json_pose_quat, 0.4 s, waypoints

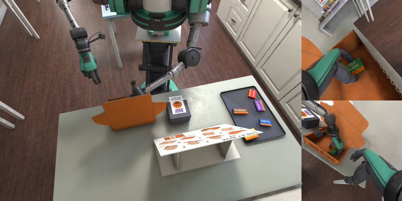R 399 -289 225, 2 1 -100, 92 39 2, 62, tips 15 8 125, 23 85 126, 6 86 125, -10 40 66, -22 39 60. L 504 -149 18, 0 1 -100, -33 94 1, 46, tips 15 -12 125, 24 -73 126, 7 -74 126, -10 -43 56, -22 -41 51. Base. Camera 935 91 927, -51 -9 -86, -12 99 -4
{"right": {"position": [0.399, -0.289, 0.225], "rotation": [0.005, 0.550, 0.835, 0.007], "gripper": 0.062, "thumb": [0.015, 0.008, 0.125], "index": [0.023, 0.085, 0.126], "middle": [0.006, 0.086, 0.125], "ring": [-0.010, 0.040, 0.066], "little": [-0.022, 0.039, 0.060]}, "left": {"position": [0.504, -0.149, 0.018], "rotation": [0.003, -0.169, 0.986, 0.003], "gripper": 0.046, "thumb": [0.015, -0.012, 0.125], "index": [0.024, -0.073, 0.126], "middle": [0.007, -0.074, 0.126], "ring": [-0.010, -0.043, 0.056], "little": [-0.022, -0.041, 0.051]}, "base": [0.000, 0.000, 0.000]}

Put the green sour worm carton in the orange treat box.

{"right": {"thumb": [0.015, 0.009, 0.125], "index": [0.023, 0.086, 0.126], "middle": [0.006, 0.086, 0.126], "little": [-0.021, 0.040, 0.059]}, "left": {"gripper": 0.059, "thumb": [0.015, -0.009, 0.125], "index": [0.024, -0.084, 0.126], "middle": [0.007, -0.082, 0.125], "ring": [-0.010, -0.041, 0.060], "little": [-0.022, -0.040, 0.054]}}
